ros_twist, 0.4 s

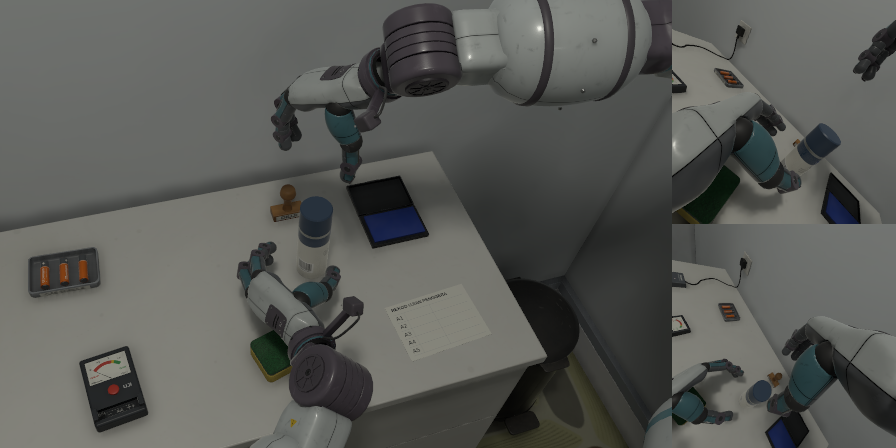R 738 -343 286, -1 0 -100, 99 -17 -1, 83, tips 21 6 154, 30 109 155, 6 110 154. L 726 -283 96, 14 -90 -42, -99 -15 0, 85, tips 22 -5 153, 30 -110 154, 6 -111 154. Camera 456 285 988, 22 -58 -78, -89 -45 8

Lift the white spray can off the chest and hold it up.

right_twist: {linear: {x: 0.000, y: 0.000, z: 0.000}, angular: {x: 0.00, y: 0.00, z: 0.00}}
right_gripper: {position: 0.084}
right_thumb: {thumb_x: 0.000, thumb_y: 0.000, thumb_z: 0.000}
right_index: {index_x: 0.000, index_y: 0.000, index_z: 0.000}
right_middle: {middle_x: 0.000, middle_y: 0.000, middle_z: 0.000}
left_twist: {linear: {x: 0.022, y: -0.100, z: -0.050}, angular: {x: 0.00, y: 0.00, z: 0.00}}
left_gripper: {position: 0.067}
left_thumb: {thumb_x: 0.000, thumb_y: -0.023, thumb_z: 0.000}
left_index: {index_x: 0.000, index_y: 0.019, index_z: 0.000}
left_middle: {middle_x: 0.000, middle_y: 0.009, middle_z: 0.000}
